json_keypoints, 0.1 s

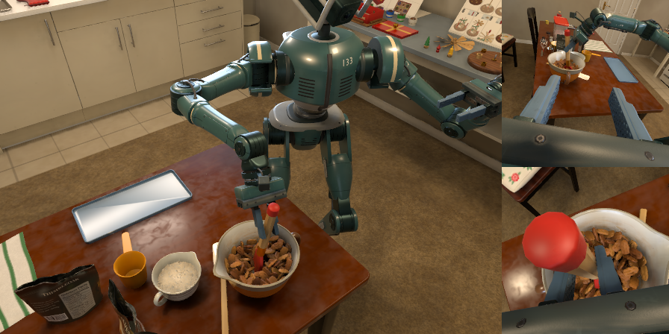R 642 -245 211, 54 15 -83, 34 -94 5, 24. L 433 247 389, 25 -95 -17, -97 -25 0, 60. Base. Camera 1240 -327 922, -76 5 -65, 8 100 -1
{"right": {"points": [577.5, -263.4, 310.3, 634.2, -224.9, 209.4, 649.2, -265.9, 211.7]}, "left": {"points": [403.0, 361.5, 409.7, 394.1, 237.1, 389.0, 471.2, 257.1, 388.7]}, "base": [0.0, 0.0, 0.000]}

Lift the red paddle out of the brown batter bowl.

{"right": {"points": [580.8, -281.2, 309.2, 643.2, -250.6, 210.9, 650.2, -269.7, 211.5]}, "left": {"points": [402.8, 361.7, 409.7, 393.9, 237.3, 389.0, 471.1, 257.4, 388.7]}, "base": [0.1, 0.0, 0.000]}
